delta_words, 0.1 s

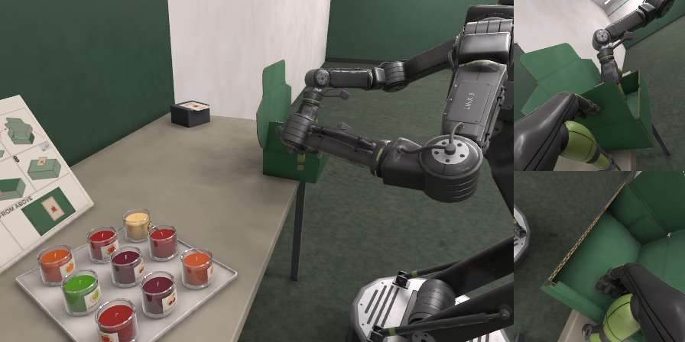R 176 450 1201, -1 96 28, -37 25 -89, 56, tips 15 11 124, 21 82 125, 4 82 125, -12 83 121, -27 85 109. L 118 372 933, 9 88 47, 7 47 -88, 88, tips 15 5 125, 21 -96 127, 4 -100 125, -12 -101 121, -28 -102 104. Base. Camera 1257, 1 42 91, 100 -2 0

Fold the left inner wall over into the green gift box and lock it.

R right 2 down 14 tipaway 1 tipright 1 open 11t500501500i501525497m500500500r500500500l500500500 L left 4 up 1 away 13 tipnear 3 cw 3 tipleft 7 close 3t500500500i501497499m500506500r500505500l500503502 B500500500
